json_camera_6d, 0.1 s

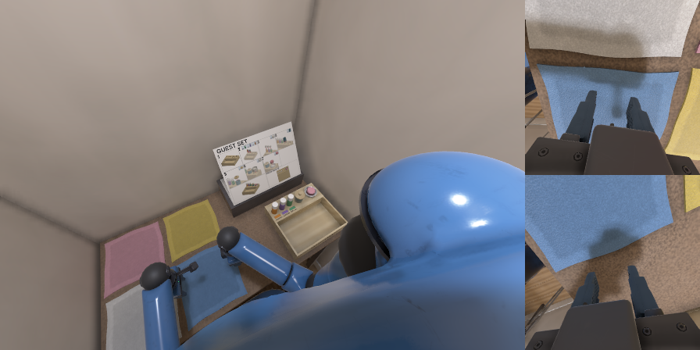R -110 348 767, 0 63 78, -26 -75 61, 43. L -317 440 712, 0 63 78, -35 -73 59, 44. Base. Camera 911, 0 -63 -78
{"right": {"position": [-0.110, 0.348, 0.767], "rotation": [-0.966, 0.203, -0.160, -0.258, -0.749, 0.610], "gripper": 0.043}, "left": {"position": [-0.317, 0.440, 0.712], "rotation": [-0.935, 0.272, -0.226, -0.354, -0.728, 0.587], "gripper": 0.044}, "base": [0.000, 0.000, 0.000]}

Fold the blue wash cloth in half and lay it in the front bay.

{"right": {"position": [-0.139, 0.366, 0.767], "rotation": [-0.918, 0.303, -0.257, -0.397, -0.708, 0.584], "gripper": 0.043}, "left": {"position": [-0.312, 0.450, 0.726], "rotation": [-0.908, 0.328, -0.261, -0.419, -0.705, 0.573], "gripper": 0.042}, "base": [0.000, 0.000, 0.000]}
